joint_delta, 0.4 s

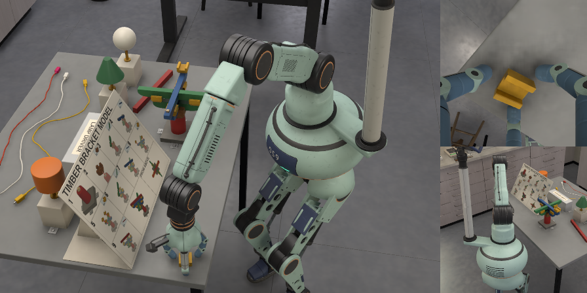R joints -19 43 82 -4 47 143, 529 194 16, 0 0 -100, -52 -85 0, 56, tips 0 -36 147, 31 18 146, -31 18 147. Torso joints 249. Base. Camera 955 967 1225, -42 -60 -68, -82 58 -1

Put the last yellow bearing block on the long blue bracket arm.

R500500500500500500466t500511499i490494499m511493499
